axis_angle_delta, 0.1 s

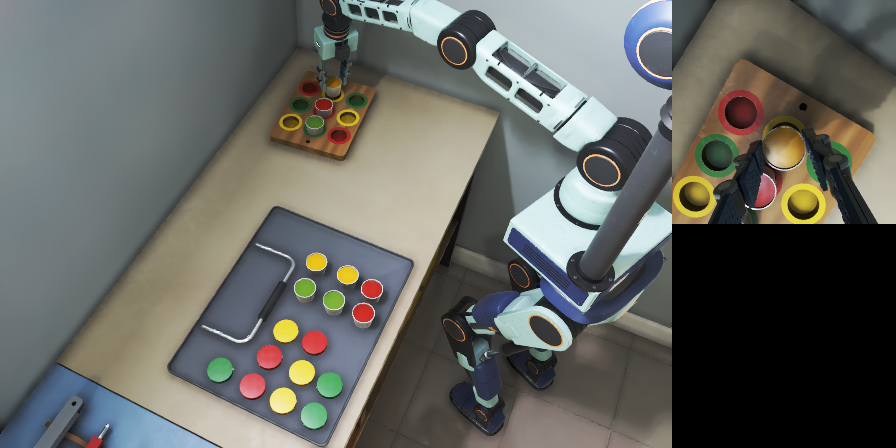R 752 110 856, 12 -3 -99, -24 -97 0, 46. Base. Camera -281 912 2072, 45 -35 -82, -62 -79 0

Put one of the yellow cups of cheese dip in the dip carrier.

position: 0.0 0.0 -1.7; rotation: 0.37 -0.93 -0.02 0.2; gripper: 4.5
